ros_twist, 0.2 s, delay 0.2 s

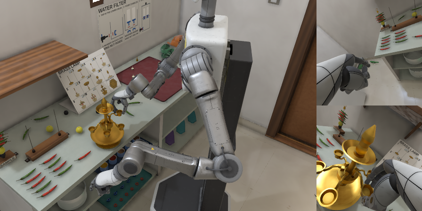R 470 3 169, 2 5 -100, 99 -16 2, 28, tips 15 29 134, 26 74 135, 7 74 135, -11 46 61. L 344 563 204, 0 0 -100, -99 -17 0, 0, tips 27 -85 102, 31 -119 131, 6 -43 70, -11 -41 64. Base. Camera 26 1246 1189, 14 -79 -60, -98 -20 2

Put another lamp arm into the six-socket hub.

right_twist: {linear: {x: 0.001, y: -0.001, z: -0.003}, angular: {x: 0.00, y: 0.03, z: -0.02}}
right_gripper: {position: 0.014}
right_thumb: {thumb_x: 0.000, thumb_y: -0.013, thumb_z: 0.006}
right_index: {index_x: 0.003, index_y: 0.005, index_z: 0.001}
right_middle: {middle_x: 0.000, middle_y: 0.000, middle_z: 0.000}
right_ring: {ring_x: 0.000, ring_y: 0.000, ring_z: 0.000}
left_twist: {linear: {x: 0.000, y: 0.000, z: 0.000}, angular: {x: 0.00, y: 0.00, z: 0.00}}
left_gripper: {position: 0.000}
left_thumb: {thumb_x: 0.000, thumb_y: 0.000, thumb_z: 0.000}
left_index: {index_x: 0.000, index_y: 0.000, index_z: 0.000}
left_middle: {middle_x: 0.000, middle_y: 0.000, middle_z: 0.000}
left_ring: {ring_x: 0.000, ring_y: 0.000, ring_z: 0.000}
cmd_vel: {linear: {x: 0.000, y: 0.000}, angular: {z: 0.00}}
